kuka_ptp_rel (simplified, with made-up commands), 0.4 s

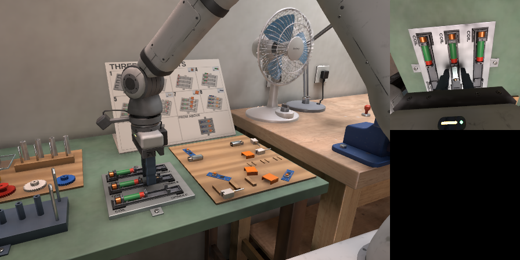R joints -41 28 106 0 46 -53, 446 340 869, 0 0 -100, 100 7 0, 28. Torso joints 417. Camera -95 420 1172, 89 -32 -33, -34 -94 0

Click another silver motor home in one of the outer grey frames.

PTP_REL {A1 0.33, A2 -1.53, A3 -0.51, A4 0.00, A5 2.04, A6 -0.33}
